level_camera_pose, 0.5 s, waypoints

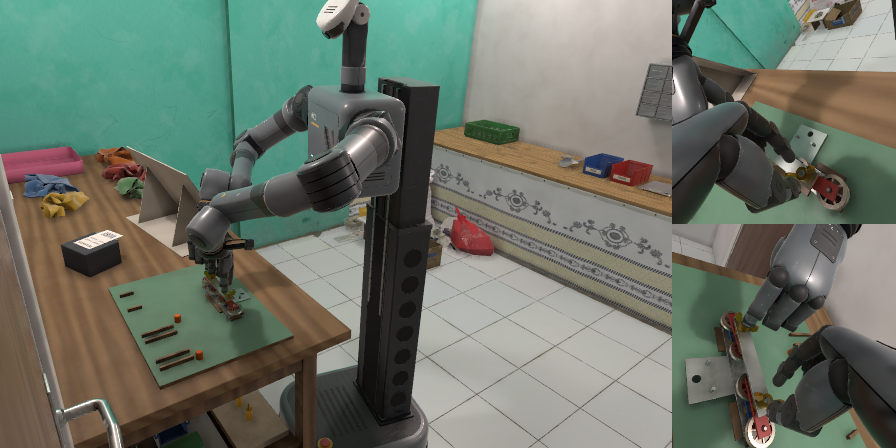R -319 635 1157, -1 100 0, -18 0 -98, 7, tips 17 30 123, 25 63 125, 6 44 74, -13 40 66. L -258 635 1063, 0 100 -1, 11 -1 -99, 7, tips 17 -30 124, 25 -63 125, 6 -44 74, -13 -41 67. Base. Camera 1511, 1 40 92, 100 -3 0
R420659539499600500482500402007t500500500i500500500m500500500r500500500 L436659516500600499511499401007t500500500i500500500m500500500r500500500 B500500500

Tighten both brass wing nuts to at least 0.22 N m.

R420658539500600501548501412007 L436658516500600500572500430006t499499499 B500500499
